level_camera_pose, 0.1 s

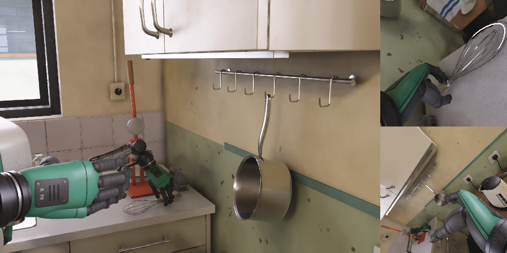R -162 160 557, -4 9 100, 100 5 3, 96, tips 15 -12 123, 21 106 124, 4 106 125, -13 107 122, -28 104 102. L -115 539 1372, 12 91 39, -71 -19 68, 40, tips 15 -19 124, 24 -74 126, 6 -74 125, -10 -40 66, -21 -39 60. Camera 1473, 0 18 98, 100 1 0
R459540389496509600600505503096t500500500i500500500m500500500r500500500l500500500 L471635593512591539429481568040t500500500i500500500m500500500r500500500l500500500

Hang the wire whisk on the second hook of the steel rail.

L471635593512591539429481568033t500495500i500506500m500505500
